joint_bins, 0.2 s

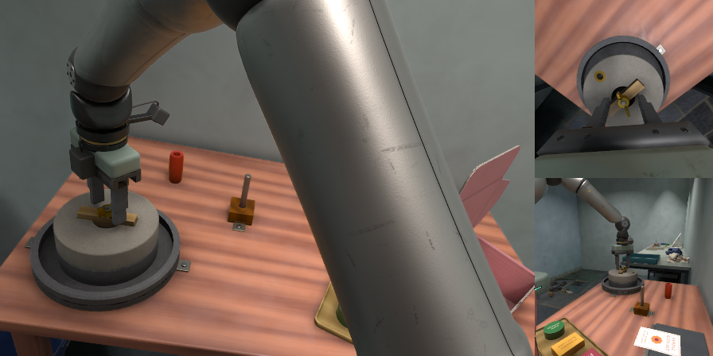R joints -48 38 -7 91 5 51 79, 450 389 913, 0 -1 -100, -64 -77 0, 52. Torso joints 508. Camera -54 196 1363, 82 -7 -56, 4 -98 18

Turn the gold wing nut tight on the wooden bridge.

128 128 128 128 128 128 128 27 128
